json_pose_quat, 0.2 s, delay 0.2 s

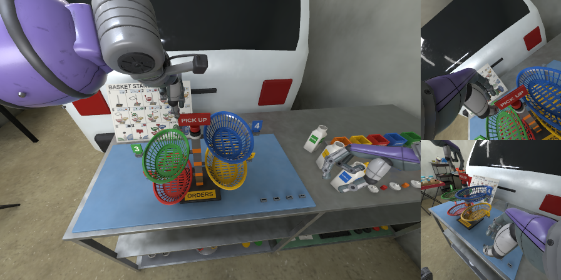R 310 -332 1054, -17 47 -87, 94 34 1, 23, tips 15 28 125, 24 66 125, 6 66 125, -10 40 66. L 492 38 1167, 12 -1 -99, -99 6 -12, 22, tips 15 -28 125, 24 -66 125, 6 -65 126, -10 -41 66. Base. Head -6 44. Camera 135 -9 1388, 72 -8 -69, -11 -99 0
{"right": {"position": [0.310, -0.332, 1.054], "rotation": [0.210, -0.554, -0.791, -0.151], "gripper": 0.023, "thumb": [0.015, 0.028, 0.125], "index": [0.024, 0.066, 0.125], "middle": [0.006, 0.066, 0.125], "ring": [-0.010, 0.040, 0.066]}, "left": {"position": [0.492, 0.038, 1.167], "rotation": [0.041, -0.684, 0.727, -0.045], "gripper": 0.022, "thumb": [0.015, -0.028, 0.125], "index": [0.024, -0.066, 0.125], "middle": [0.006, -0.065, 0.126], "ring": [-0.010, -0.041, 0.066]}, "base": [0.000, 0.000, 0.000], "head": [-0.108, 0.760]}

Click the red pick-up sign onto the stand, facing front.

{"right": {"rotation": [0.210, -0.554, -0.791, -0.150], "gripper": 0.024, "thumb": [0.015, 0.027, 0.124], "middle": [0.006, 0.065, 0.125]}, "left": {"position": [0.493, 0.128, 1.134], "rotation": [0.030, -0.695, 0.718, -0.026], "thumb": [0.015, -0.028, 0.124]}, "head": [-0.110, 0.760]}
